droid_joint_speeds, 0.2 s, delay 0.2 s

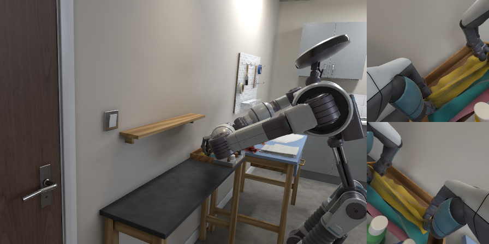R joints 113 72 -123 100 34 -19 62, 728 -455 852, 19 3 -98, 97 16 19, 0, tips 21 51 152, 27 67 155, 6 64 153. L joints 82 4 -84 85 13 -75 75, 740 -268 855, 20 -4 -98, -96 17 -21, 0, tips 22 -39 153, 30 -58 153, 6 -55 152. Torso joints 489. Base. Camera 51 1520 1437, 44 -88 -19, -89 -46 6

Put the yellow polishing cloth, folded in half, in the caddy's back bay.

[0.13, -0.02, -0.14, 0.00, 0.24, -0.01, -0.16, 0.91, -0.009, -0.085, 0.020, 0.004, 0.063, 0.015, -0.001, 0.040, 0.010, 0.00, -0.01, 0.04, 0.01, 0.13, -0.06, -0.06, 0.91, -0.008, 0.066, 0.023, 0.004, -0.087, 0.019, -0.001, -0.055, 0.010, 0.000, 0.000, 0.000, 0.00]
